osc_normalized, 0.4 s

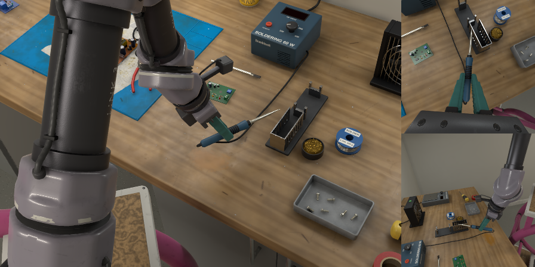R 496 325 935, 39 10 -92, 26 -96 0, 15. Camera 383 -348 1763, 6 63 -77, 98 -19 -8

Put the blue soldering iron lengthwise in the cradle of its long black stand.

[0.074, 0.066, 0.141, 0.004, 0.003, -0.458, 1.00]
